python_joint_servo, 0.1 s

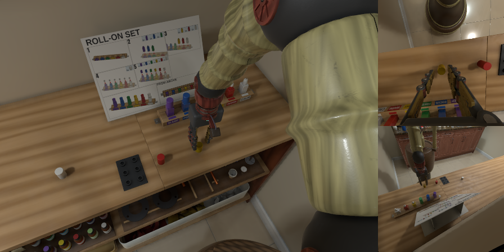R joints -29 13 41 97 0 28 -8, 466 243 64, 0 0 -100, -60 80 0, 38. Torso joints 302. Base. Camera 11 172 796, 55 14 -82, 33 -94 6
arm.servo_j([-0.507, 0.234, 0.712, 1.695, 0.003, 0.493, -0.142])
arm.gripper.move(0.038)
torso.move(0.302)
base.move(0.000, 0.000, 0.000)

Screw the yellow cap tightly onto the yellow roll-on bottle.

arm.servo_j([-0.507, 0.240, 0.714, 1.693, 0.004, 0.488, -0.139])
